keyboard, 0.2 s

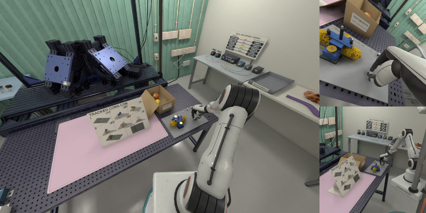R 336 803 649, 0 100 -3, -37 2 93, 2, tips 21 50 176, 22 83 178, 10 64 89, -14 61 80, -31 60 72. Base. Camera 848, 0 71 71, 100 0 0

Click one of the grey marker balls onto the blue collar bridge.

> a1 i3 q3 l6 x2
